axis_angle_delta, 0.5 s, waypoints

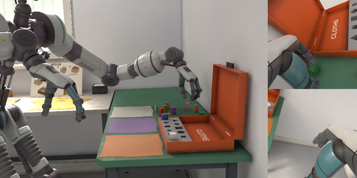R 538 -297 223, 0 0 -100, 100 1 0, 119, tips 21 -14 152, 30 130 154, 6 130 155. L 758 493 128, 2 4 -100, -88 48 0, 38, tips 21 -29 153, 30 -87 155, 5 -87 154. Camera 1138 -1027 461, -42 89 -18, 91 42 -4

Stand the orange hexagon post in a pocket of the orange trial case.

right position: 0.0 0.0 0.0; rotation: -0.65 0.76 0.04 0.1; thumb: 0.0 0.0 0.0
left position: 0.6 13.1 -2.0; rotation: -0.31 0.15 -0.94 7.6; gripper: 3.8; thumb: 0.0 0.0 0.0; index: 0.0 0.0 0.0; middle: 0.0 0.0 0.0
